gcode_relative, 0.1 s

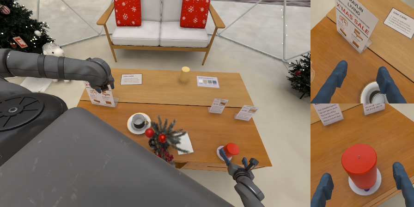R 461 -262 620, 75 10 -65, 14 -99 0, 110. L 332 519 874, 24 44 -87, 85 -53 -3, 56. Camera 80 38 1415, 47 30 -83, 53 -85 0

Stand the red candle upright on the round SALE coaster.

T1 G91 G1 X-4.0 Y-3.4 Z15.9 A-0.4 B3.5 C-0.6 S110.5
